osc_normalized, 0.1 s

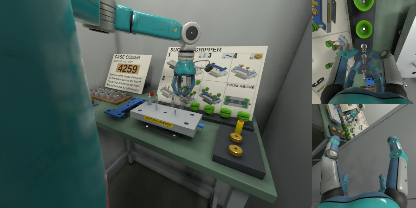R 420 -253 300, 39 90 -17, 91 -36 20, 126, tips 0 -73 123, 72 0 123, 0 72 123, -72 0 123. L 476 450 87, -1 0 -100, -29 -96 0, 24, tips 0 19 123, 19 0 123, 0 -19 123, -19 0 123. Base. Head 59 23. Camera 124 79 252, 47 79 -40, 86 -52 0

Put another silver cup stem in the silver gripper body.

[0.000, 0.000, 0.000, 0.000, 0.000, 0.000, -1.00, 0.000, 0.000, 0.000, 0.000, 0.000, 0.000, 0.000, 0.000, 0.000, 0.000, 0.000, 0.000, 0.002, 0.000, -0.004, 0.000, 0.000, 0.000, 0.61, 0.000, 0.000, 0.000, 0.000, 0.000, 0.000, 0.000, 0.000, 0.000, 0.000, 0.000, 0.000, 0.000, 0.000, 0.000, 0.000, 0.000]
